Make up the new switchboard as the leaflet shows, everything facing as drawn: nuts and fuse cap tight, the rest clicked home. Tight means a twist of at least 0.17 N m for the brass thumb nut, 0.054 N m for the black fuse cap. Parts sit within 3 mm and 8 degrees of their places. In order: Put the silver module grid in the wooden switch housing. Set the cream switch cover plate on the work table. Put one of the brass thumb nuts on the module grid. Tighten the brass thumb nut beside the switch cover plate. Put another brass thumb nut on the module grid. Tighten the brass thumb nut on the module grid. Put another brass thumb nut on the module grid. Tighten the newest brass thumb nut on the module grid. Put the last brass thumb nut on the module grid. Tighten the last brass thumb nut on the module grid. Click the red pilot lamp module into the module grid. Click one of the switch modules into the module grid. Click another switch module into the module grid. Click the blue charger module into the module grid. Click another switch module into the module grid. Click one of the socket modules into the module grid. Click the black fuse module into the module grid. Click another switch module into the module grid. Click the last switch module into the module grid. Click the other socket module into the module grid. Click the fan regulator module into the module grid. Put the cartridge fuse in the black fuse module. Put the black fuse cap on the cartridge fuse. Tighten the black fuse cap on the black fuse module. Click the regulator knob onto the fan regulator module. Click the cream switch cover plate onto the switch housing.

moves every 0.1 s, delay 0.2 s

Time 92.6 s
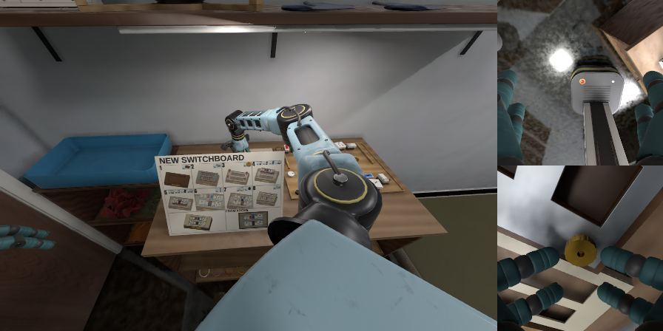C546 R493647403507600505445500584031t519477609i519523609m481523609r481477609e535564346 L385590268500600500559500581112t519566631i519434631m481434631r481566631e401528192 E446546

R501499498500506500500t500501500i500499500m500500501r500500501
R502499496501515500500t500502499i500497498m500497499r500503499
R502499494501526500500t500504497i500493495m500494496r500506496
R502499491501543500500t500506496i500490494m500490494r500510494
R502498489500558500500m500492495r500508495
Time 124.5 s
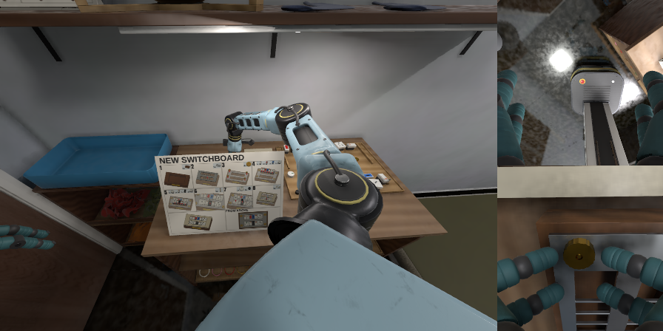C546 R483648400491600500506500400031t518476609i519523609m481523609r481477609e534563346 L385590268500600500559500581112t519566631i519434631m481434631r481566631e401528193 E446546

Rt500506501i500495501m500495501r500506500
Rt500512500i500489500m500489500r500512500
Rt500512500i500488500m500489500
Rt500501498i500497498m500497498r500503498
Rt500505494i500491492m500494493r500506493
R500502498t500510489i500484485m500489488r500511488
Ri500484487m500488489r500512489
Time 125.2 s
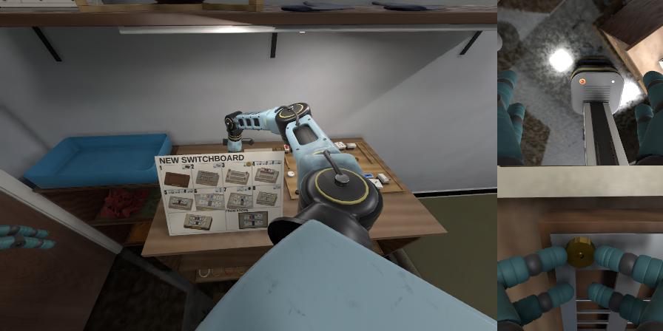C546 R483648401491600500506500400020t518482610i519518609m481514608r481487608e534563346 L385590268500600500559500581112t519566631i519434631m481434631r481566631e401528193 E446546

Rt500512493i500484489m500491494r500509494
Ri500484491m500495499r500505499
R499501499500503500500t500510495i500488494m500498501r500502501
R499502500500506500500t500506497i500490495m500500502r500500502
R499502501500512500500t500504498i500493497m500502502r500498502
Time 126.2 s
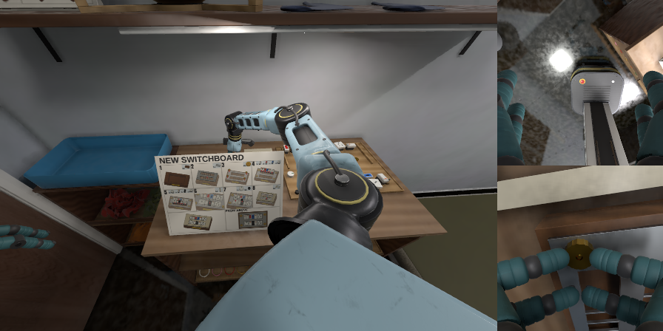C546 R483647402492600501487500401014t518484607i519515606m481511606r481489606e533563347 L385590268500600500559500581112t519566631i519434631m481434631r481566631e400529193 E446546

R502503503500524501500
R502503503500522501500
R503503502501519501500e498498501
R502503502501516500500
R502503501
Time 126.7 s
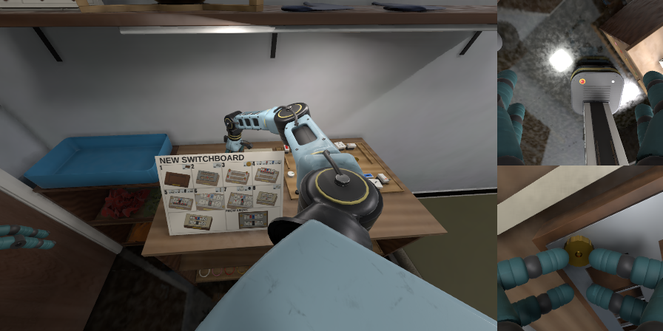C546 R484647403492600503459500409014t518484607i519514606m481513607r481487607e533563347 L385590268500600500559500581112t519566631i519434631m481434631r481566631e401528193 E446546

R502503500500506500500
Rt500502500i500498501m500499499r500502499
hold
Rt500503500i500497500m500498499r500503499
hold
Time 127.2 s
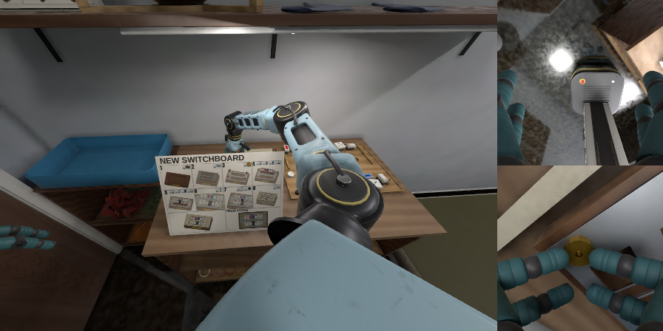C546 R484647404493600505446500416014t518484607i519515606m481512607r481488607e533563347 L385591268500600500559500581112t519566631i519434631m481434631r481566631e401529193 E446546

Rt500502500i500498500r500501500
R501501499t500499500i500500499m500501501r500499501
R501500499500499500500t500497500i500502500m500504501r500496501
R501499499500497500500t500495500i500504500m500506500r500494500
R501498498500492501500t500493501i500507502m500509501r500490501
R500498497500486501500t500494501i500509503m500508501r500491501
R499498495501481501500t500497502i500506503m500507502
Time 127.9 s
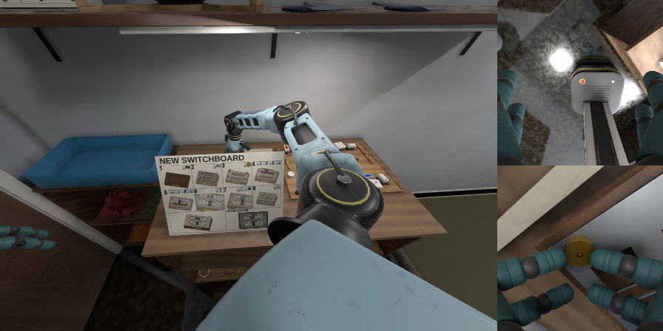C546 R484647403493600504449500414022t518480607i519518606m481516607r481484607e533562346 L385590268500600500559500581112t519566631i519434631m481434631r481566631e401528192 E446546

R499498494501477500500r500496501
R499499494500474500500
R499499494500473500500
R499499494500473500500r500499501
R499499494500473500500
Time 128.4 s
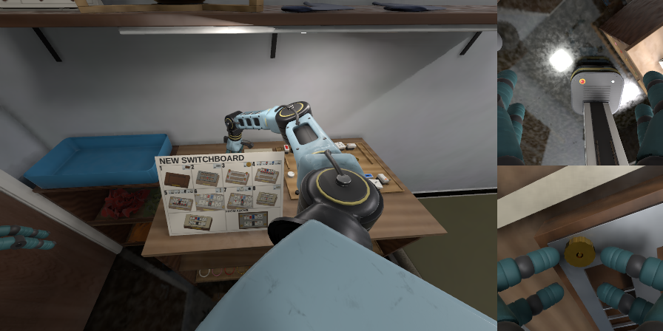C546 R484647402492600502474500404030t518477609i519523609m481523609r481478608e534562346 L385590268500600500559500581112t519566631i519434631m481434631r481566631e401528192 E446546

R500499494500473500500
R501499494500473500500
R501499494500473500500
R501499494500473500500
R501499494500473500500
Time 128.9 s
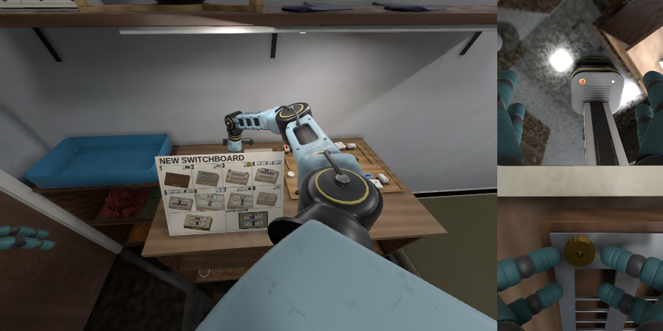C546 R484647400491600499511500401030t518477609i519523609m481523609r481477609e535563346 L385590268500600500559500581112t519566631i519434631m481434631r481566631e401528192 E446546

R502499494500473500500
R503499494500473500500
R503499495500474500500
R502499495500477500500
R502499496500482500500
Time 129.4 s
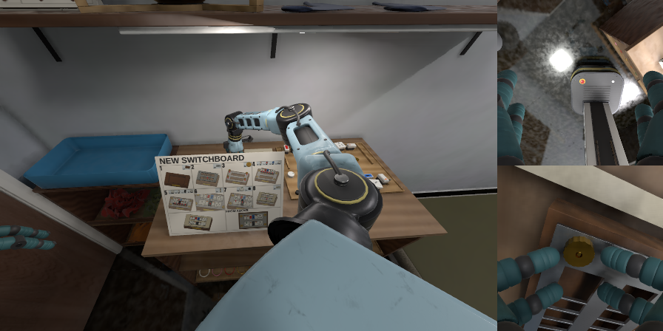C546 R484647398492600496546500411030t518477609i519523609m481523609r481477609e535563346 L385590268500600500559500581112t519566631i519434631m481434631r481566631e401528192 E446546

R501501497500488500500
R501502498
R501503498
hold
hold
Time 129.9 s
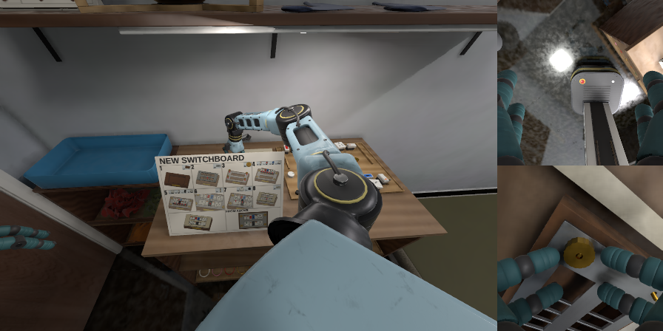C546 R485648398493600494563500423030t518477609i519523609m481523609r481477609e535564346 L385590268500600500559500581112t519566631i519434631m481434631r481566631e401528192 E446546

hold
Rt500512500i500488500m500489500r500512500
hold
Rm500489500
Rt500501497i500496496m500497497r500503496
Rt500506492i500488489m500493492r500507491
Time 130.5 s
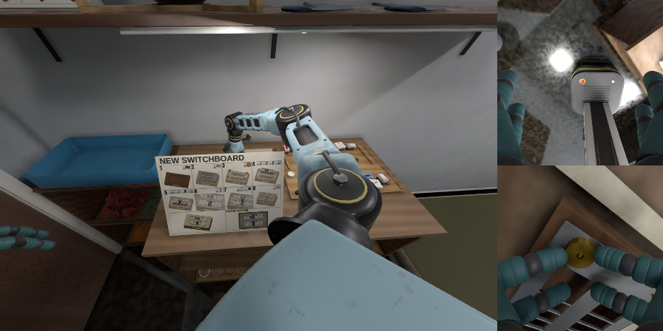C546 R485648398493600495564500423019t518483610i519518610m481515609r481485609e535564346 L385590268500600500559500581112t519566631i519434631m481434631r481566631e401529193 E446546

Rt500510489i500484485m500490488r500510488
Ri500485487
Rt500513492i500483488m500491495r500509495
R501500499500502500500m500495499r500506499
R500501499500504500500t500510495i500488494m500497501r500503501
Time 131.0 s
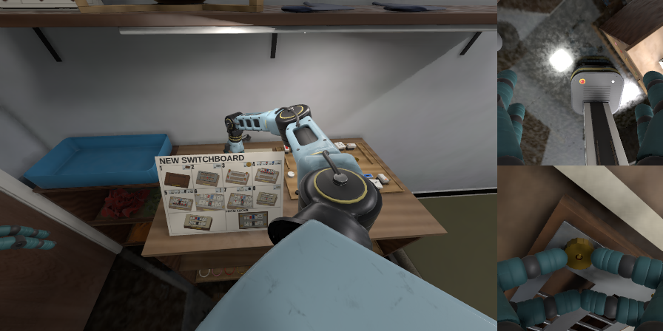C546 R485648398493600495563500423015t518484607i519515605m481506600r481494600e535564346 L385590268500600500559500581112t519566631i519434631m481434631r481566631e401528193 E446546

R500502500500509500500t500509496i500489494m500498500r500502500
R499502500500514500500
R499502501500520500500
R499503501500523500500i500488493m500497497r500503497
R499503502500525500500
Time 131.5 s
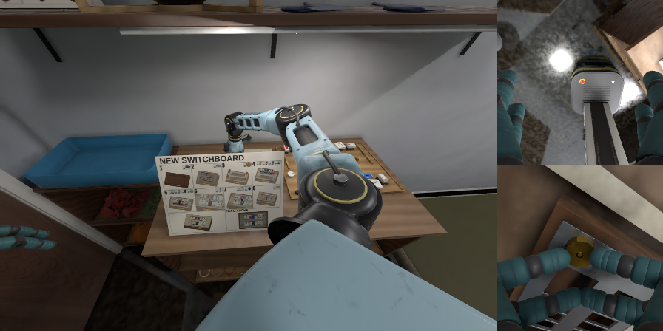C546 R484648398493600496556500417014t518485607i519515606m481506603r481494603e534564346 L385590268500600500559500581112t519566631i519434631m481434631r481566631e401529193 E446546

R500503502500526501500t500511494i500485492m500494496r500506496
R500503503500525501500
R500503503500524501500
R501504502499521500500t500512493i500484490m500493495r500507495e495499500
R501504502499518500500
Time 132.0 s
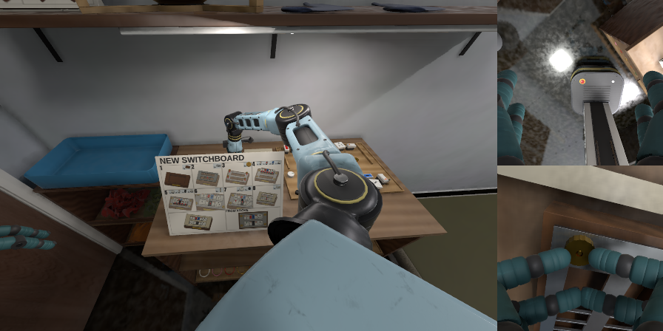C546 R483647400492600499526501404013t518485607i519514607m481506603r481495603e534564347 L385590268500600500559500581112t519566631i519434631m481434631r481566631e401529193 E446546

R501504501499514501500t500511493i500485491m500494496r500506496
R501504500500509501500t500511494r500505497
Ri500486492m500495497
hold
Rt500510494
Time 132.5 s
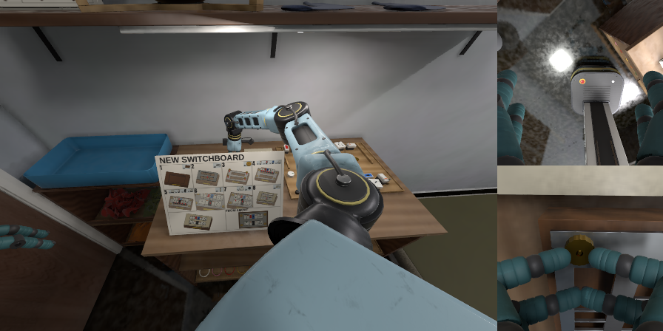C546 R483647401492600500508500400013t518485608i519514607m481506604r481495604e533563347 L385590268500600500559500581112t519566631i519434631m481434631r481566631e401528193 E446546

Rr500505497
Rt500508496i500490495m500496498r500503498
Rt500503498i500496498m500499499r500501499
Rt500499500i500501500m500501500r500499500
Rt500497500i500503500m500503500r500497500
Rt500494501i500506501m500505500r500495500
Rt500489503i500512504m500514503r500486503
Rt500488503i500513504m500514503r500486503
Rt500491502i500510503m500512503r500488503
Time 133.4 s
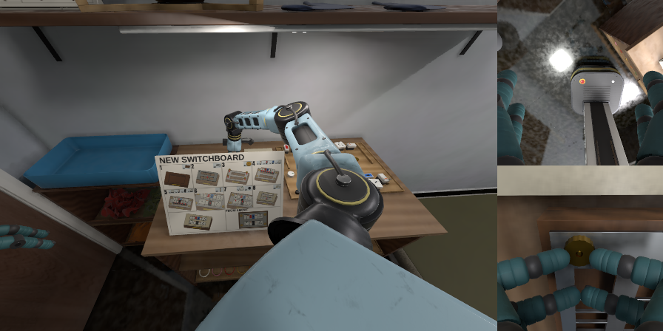C546 R483647401492600500507500400016t518484607i519516606m481509605r481492604e534563347 L385590268500600500559500581112t519566631i519434631m481434631r481566631e401528193 E446546

Rt500493502m500507502r500492502
Ri500505502m500504502r500496502
Rt500494502i500505502
Rr500499501
Ri500505502
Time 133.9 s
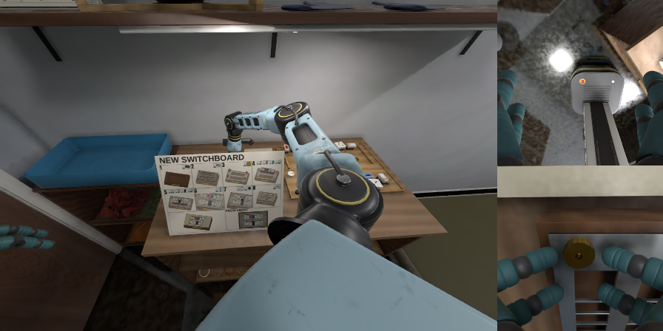C546 R483648401492600500506500400033t518475609i519525609m481524609r481477609e534563346 L385590268500600500559500581112t519566631i519434631m481434631r481566631e401528193 E446546

Ri500505502
hold
Ri500505503
hold
R501495499t500494502i500506503m500501500r500499500
R502485499t500500499
R513477496500494500500t500501499
R531474492500485500500i500500499
R554479487500474500500t500501499i500498498
R572487483500466499500
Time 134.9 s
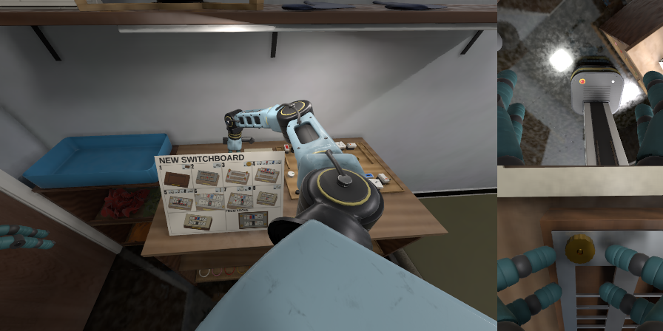C546 R484644400492600500507500400037t518474610i519528612m481525609r481476609e536561346 L385590268500600500559500581112t519566631i519434631m481434631r481566631e401528192 E446546

R584494481500460499500i500498499
R590497480500458499500i500499499
R592498480499457499500
R593498480499456499500
R594498481499456499500
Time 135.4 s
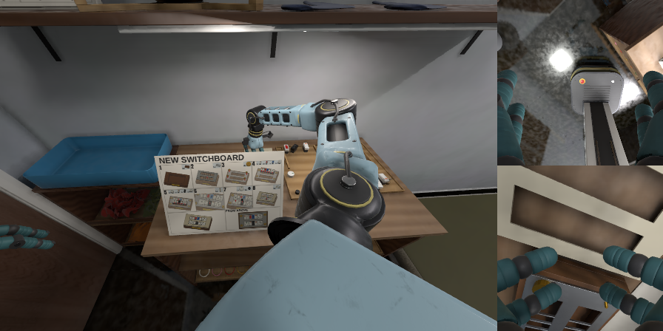C546 R510639395493600497549501413034t518475609i519525610m481525609r481475609e560558341 L385590268500600500559500581112t519566631i519434631m481434631r481566631e400528192 E446546

R595498482500456499500e545499463
R595498483500456499500e539499463
R595498483500457499500e535500462
R595498484500457499500e529499465
R595499484500457499500e524500468
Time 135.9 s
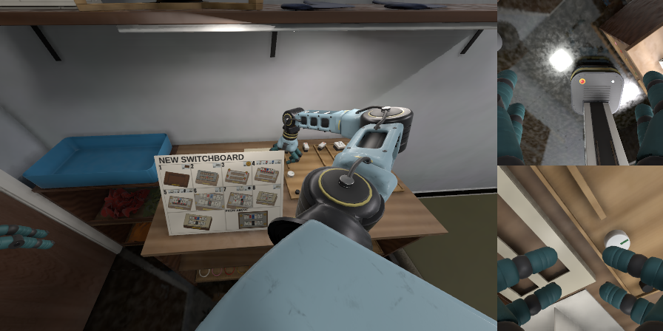C546 R547639388497600495589501455034t518475609i519525609m481525609r481475609e581556326 L385590268500600500558500581112t519566631i519434631m481434631r481566631e400528193 E446546

R595499485500456499500e519501472
R595499486501456499500
R590500488501459499500
R581503490501463499500
R562509492500471499500
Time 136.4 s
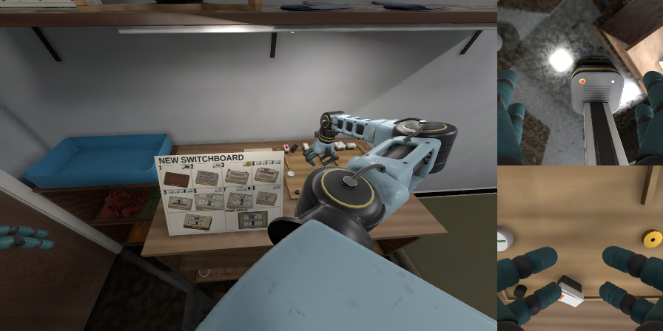C546 R588639382500600495598501519034t518475609i519525609m481525609r481475609e592557312 L385590268500600500559500581112t519566631i519434631m481434631r481566631e400529193 E446546

R538517495500482499500
R518519498
hold
R502506500501499499500
hold
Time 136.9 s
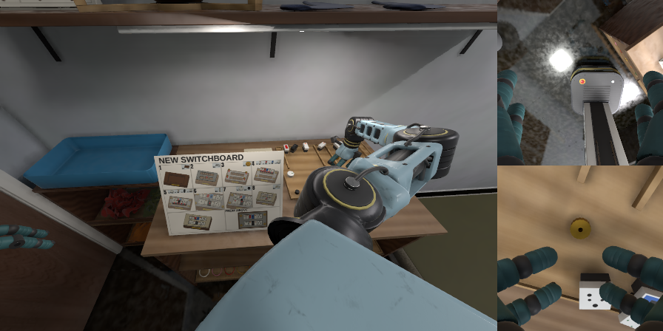C546 R607643380502600495588501548034t518475609i519525609m481525609r481475609e591559313 L385590268500600500559500581112t519566631i519434631m481434631r481566631e400529193 E446546

hold
hold
hold
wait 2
R499500499
hold
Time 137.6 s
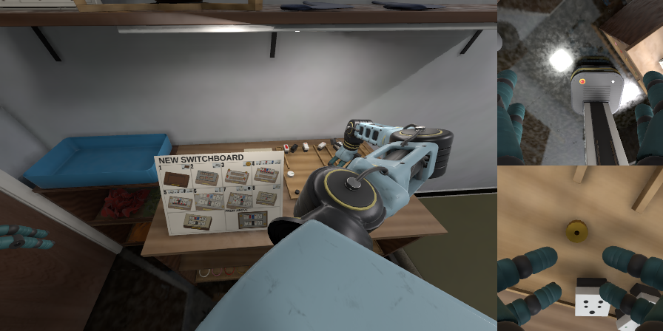C546 R608645380503600496587499548034t518475609i519525609m481525609r481475609e591560313 L385590268500600500559500581112t519566631i519434631m481434631r481566631e400528193 E446546

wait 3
R500507496e500507500
R499516495500499501500
R499524495
R499527497
R500524498
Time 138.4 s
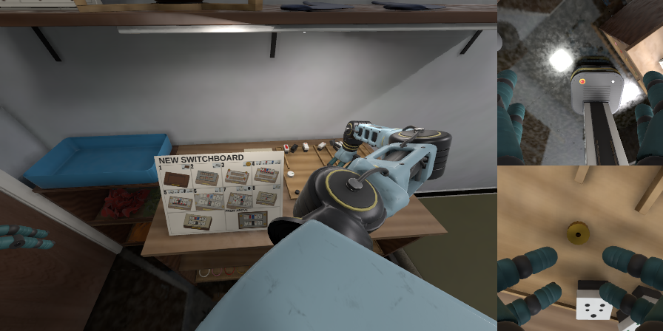C546 R608647380503600496587500549034t518475609i519525609m481525609r481475609e591561313 L385590268500600500559500581112t519566631i519434631m481434631r481566631e400529193 E446546

R500518499
R500512499
R500508498
R501505498
hold
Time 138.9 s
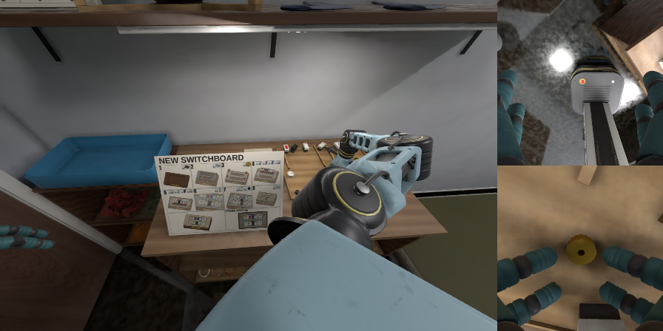C546 R607656379502600495587500549034t518475609i519525609m481525609r481475609e588565316 L385590268500600500559500581112t519566631i519434631m481434631r481566631e400529193 E446546

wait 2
Rt500500501
hold
Rt500511500i500489500m500489500r500511500
Rt500502499i500497499m500497499r500503499
Rt500503499i500495498m500495498r500505498
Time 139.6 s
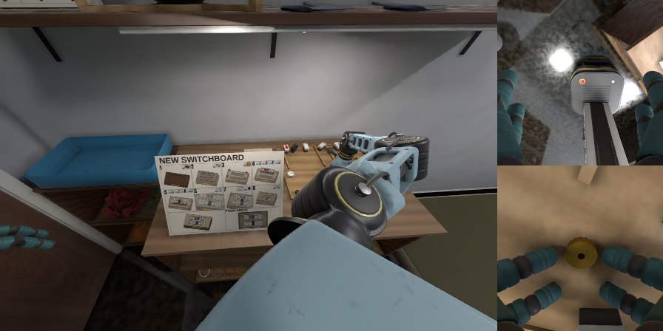C546 R608657379502600496587500549033t518475609i519525609m481525609r481475609e588566317 L385590268500600500559500581112t519566631i519434631m481434631r481566631e400529193 E446546

Rt500502499i500495498m500496498r500505498
Rr500505498
Rm500496499
hold
Rt500503499r500501500
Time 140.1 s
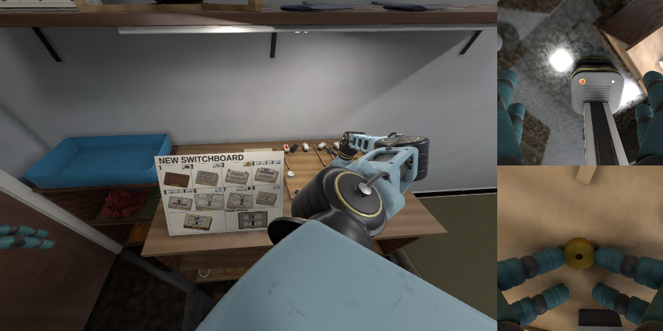C546 R608658379502600496587500549020t518482608i519517608m481517607r481484607e588566316 L385590268500600500559500581112t519566631i519434631m481434631r481566631e400529193 E446546

Ri500496499m500499500
hold
R500499499
R500497499
R500493499
R500490499
R500488498
hold
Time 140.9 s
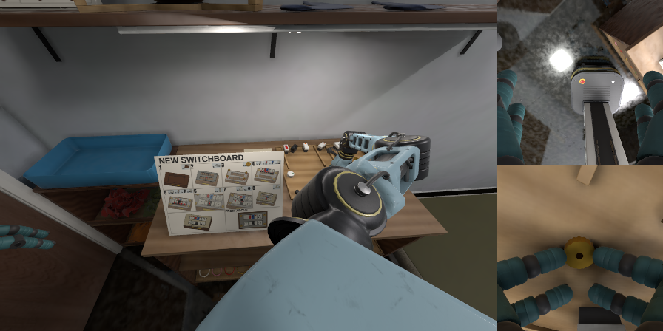C546 R608657379502600496587500549019t518482608i519517609m481515607r481486607e588566316 L385590268500600500559500581112t519566631i519434631m481434631r481566631e400529193 E446546

R500494498
hold
hold
hold
Rt500502500i500495497m500499501
hold
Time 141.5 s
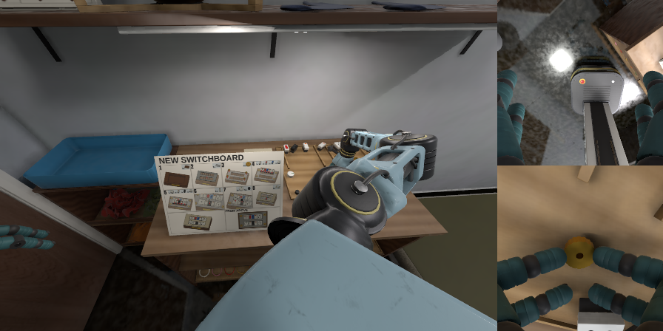C546 R608654379502600496587500549019t518482608i519517609m481515607r481486607e589564315 L385590268500600500559500581112t519566631i519434631m481434631r481566631e400529193 E446546

hold
Rm500499501
Rt500503498i500496498m500499501
hold
hold
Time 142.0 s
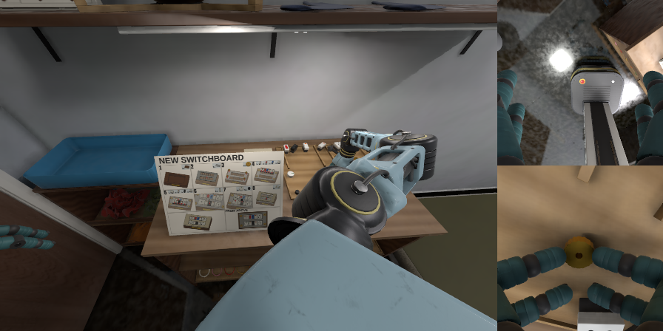C546 R608654379502600496587500549019t518482609i519517608m481514608r481486607e589564315 L385590268500600500559500581112t519566631i519434631m481434631r481566631e400529193 E446546

hold
hold
R500494499
R500488499
R500480499
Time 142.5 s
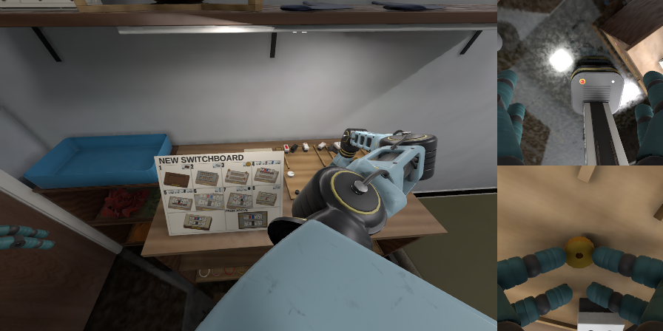C546 R608654379502600496587500549019t518482609i519517609m481513609r481486607e589564315 L385590268500600500559500581112t519566631i519434631m481434631r481566631e400529193 E446546

R500474498
R500474498
R500477498
R500484498
hold
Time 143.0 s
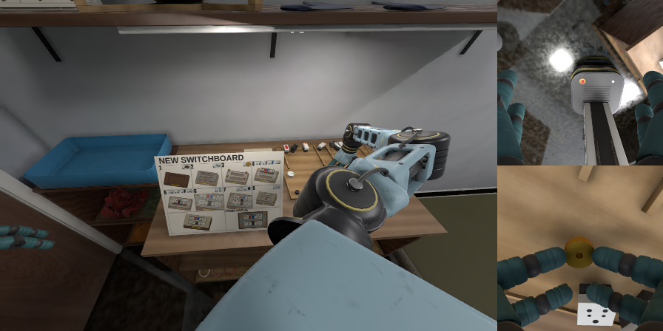C546 R608647379502600496587500549019t518482609i519517609m481513609r481486607e591560313 L385590268500600500559500581112t519566631i519434631m481434631r481566631e400529193 E446546

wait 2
R500499499
hold
B500499503
B498497513
B497494528
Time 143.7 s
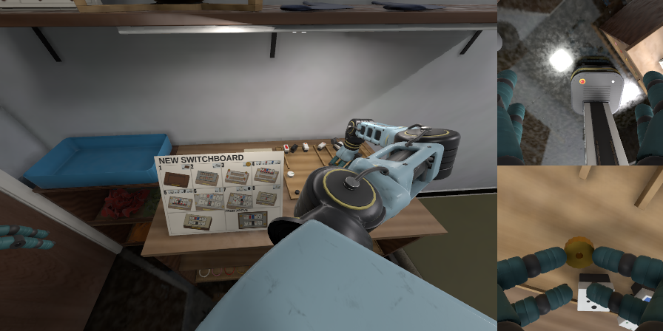C546 R608643379502600496587500549019t518482609i519517609m481513609r481486607e592559312 L385590268500600500559500581112t519566631i519434631m481434631r481566631e400529193 E446546

B495491543
B494488555
B493486565
B493484572
B492483576
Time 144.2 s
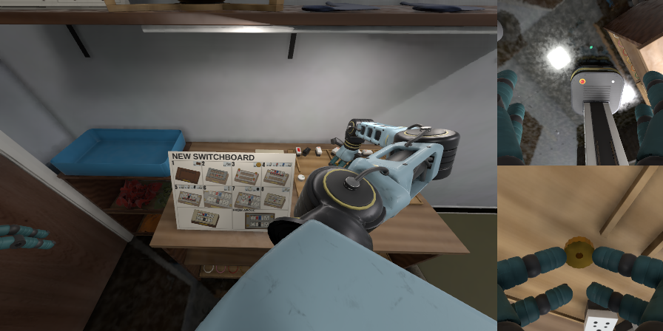C546 R608643379502600496587500549019t518482609i519517609m481513609r481486607e592559312 L385590268500600500559500581112t519566631i519434631m481434631r481566631e400529193 E446546

B492483576
B493484574
B493486567
B494488558
B495490546
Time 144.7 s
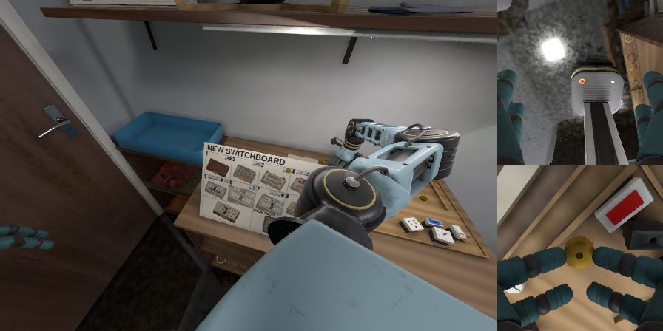C546 R607644379502600496587500549019t518482609i519517609m481513609r481486607e591559312 L385590268500600500559500581112t519566631i519434631m481434631r481566631e400529193 E446546

B497493533
B498496517
hold
hold
R499499499 B500500500
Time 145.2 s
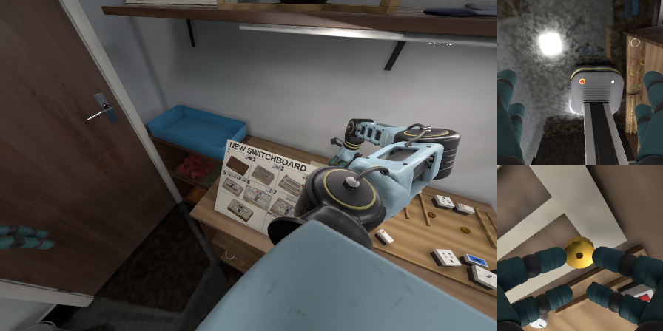C546 R607644379502600495587500549019t518482609i519517609m481513609r481486607e591559312 L385590268500600500559500581112t519566631i519434631m481434631r481566631e400529193 E446546

R494498501
R488498504
R479497507
R471497509
R463496512
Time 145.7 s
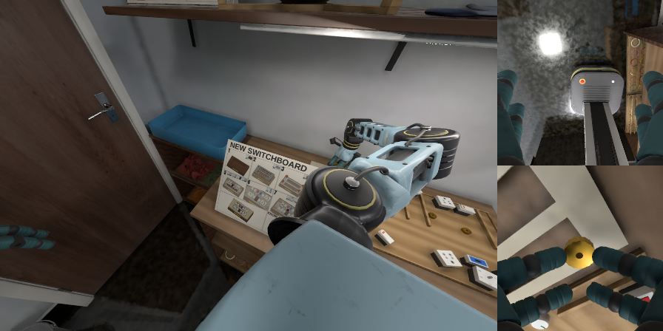C546 R605643380502600496587500549019t518482609i519517609m481513609r481486607e591558313 L385590268500600500559500581112t519566631i519434631m481434631r481566631e400529193 E446546

R459495514
R456495515
R454495516e489502515
R454495516
R453494516
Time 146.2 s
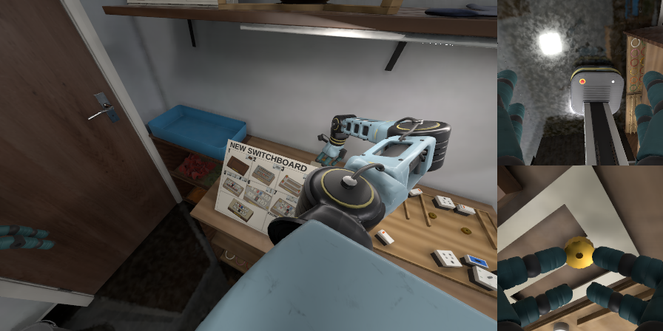C546 R592642385502600496587500549019t518482609i519517609m481513609r481486607e589557316 L385590268500600500559500581112t519566631i519434631m481434631r481566631e400529193 E446546

R454494516
R454494516
R453495516
R453495516
R454495516501501500500
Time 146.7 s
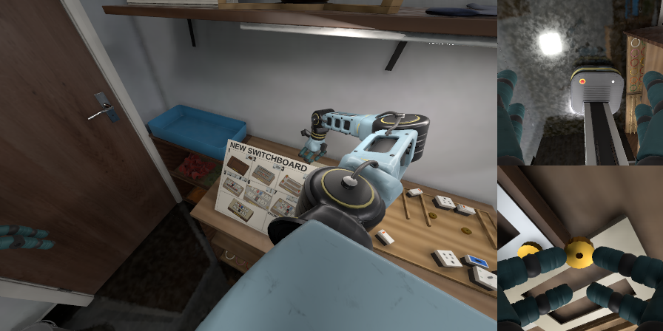C546 R574640392502600495587500549019t518482609i519517609m481513609r481486607e584557323 L385590268500600500559500581112t519566631i519434631m481434631r481566631e400528193 E446546

R454495516
R454494516
R453494515
R453494514
R452495513
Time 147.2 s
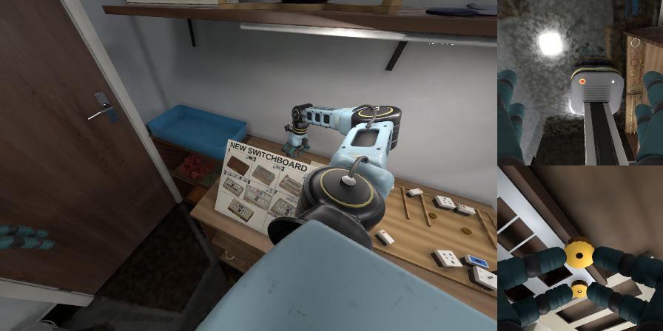C546 R556639399503600496587500549019t518482609i519517609m481513609r481486607e575557332 L385590268500600500559500581112t519566631i519434631m481434631r481566631e400528193 E446546

R452495511
R452495509
R452494505
R453495501
R459500496e479498510
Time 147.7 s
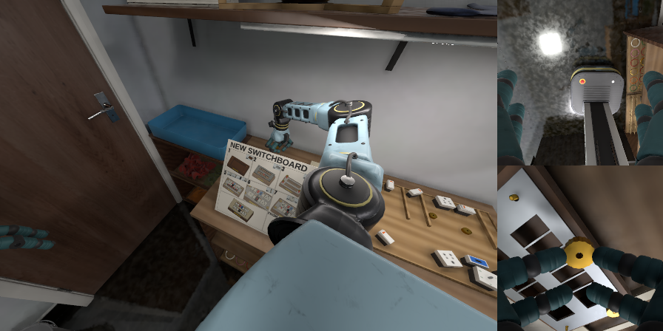C546 R537637404503600496587500549019t518482609i519517609m481513609r481486607e564558339 L385590268500600500559500581112t519566631i519434631m481434631r481566631e400528192 E446546

R468507492
R481514492
R491516494
R498513497
hold
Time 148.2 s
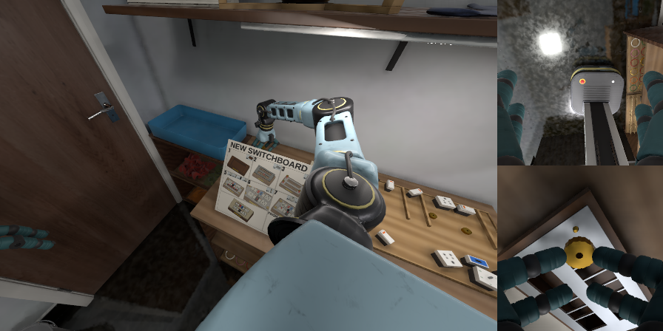C546 R522638404503600496587499549019t518482609i519517609m481513609r481486607e556558342 L385590268500600500559500581112t519566631i519434631m481434631r481566631e401528192 E446546

hold
hold
R500499498
hold
hold
hold
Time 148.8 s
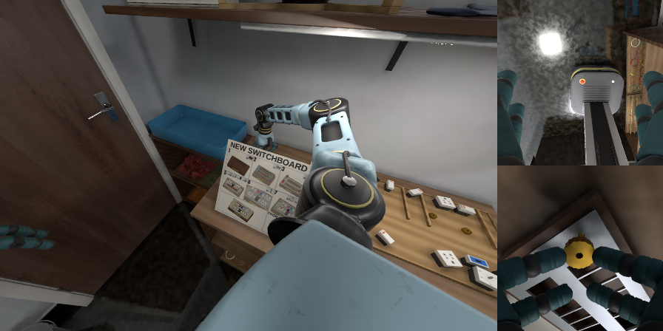C546 R521642403502600496587500549019t518482609i519517609m481513609r481486607e555558343 L385590268500600500559500581112t519566631i519434631m481434631r481566631e400528192 E446546

R501498498
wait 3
R500503500
R500507501501501501500
R500510501
R500509501
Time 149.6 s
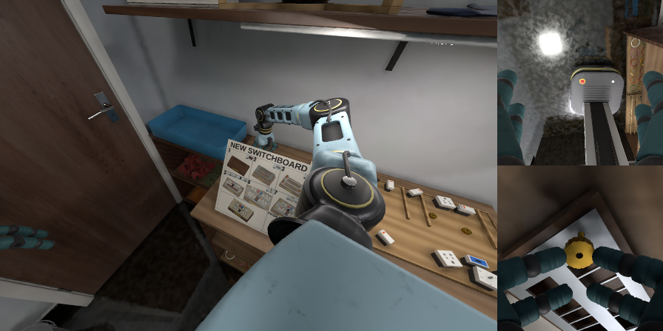C546 R521642403502600496587500548019t518482609i519517609m481513609r481486607e555558343 L385590268500600500559500581112t519566631i519434631m481434631r481566631e400528192 E446546

R501507500
R500505499
R500504498
R500504498
hold
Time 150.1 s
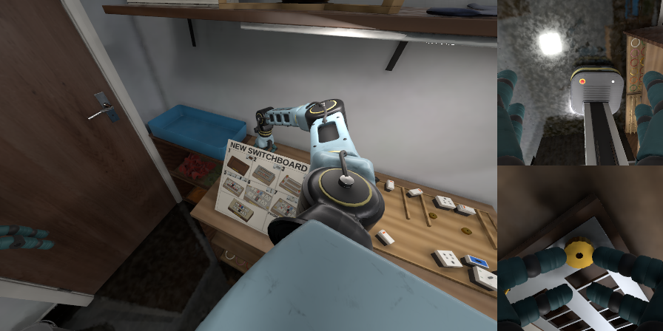C546 R521646404502600497588500548019t518482609i519517609m481513609r481486607e553559343 L385590268500600500559500581112t519566631i519434631m481434631r481566631e400528192 E446546

hold
hold
R499500498500511500500
R497500497500524500500
R494500497500542500500
